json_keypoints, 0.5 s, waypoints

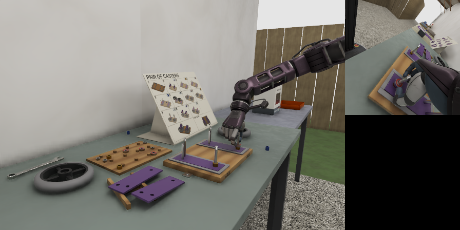R 451 -226 39, -4 -1 -100, 0 100 -1, 17, tips 14 19 91, 14 60 91, 6 37 62, -8 34 55, -18 32 50. Base. Camera 186 544 307, 56 -80 -21, -82 -57 1
{"arm": {"points": [455.2, -224.9, 159.1, 451.0, -245.0, 39.4, 451.0, -207.5, 38.9], "thumb": [14.2, 18.6, 90.5], "index": [14.0, 60.5, 91.3], "middle": [5.5, 36.9, 62.2], "ring": [-7.9, 34.0, 55.2], "little": [-18.2, 32.4, 49.9]}, "base": [0.0, 0.0, 0.000]}

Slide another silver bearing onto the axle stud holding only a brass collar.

{"arm": {"points": [458.6, -224.7, 206.9, 454.0, -245.1, 87.1, 454.7, -206.7, 86.7], "thumb": [14.2, 17.6, 90.5], "index": [13.9, 60.3, 91.4], "middle": [5.5, 36.9, 62.4], "ring": [-7.9, 34.2, 54.8], "little": [-18.1, 32.4, 50.0]}, "base": [0.1, 0.0, 0.000]}
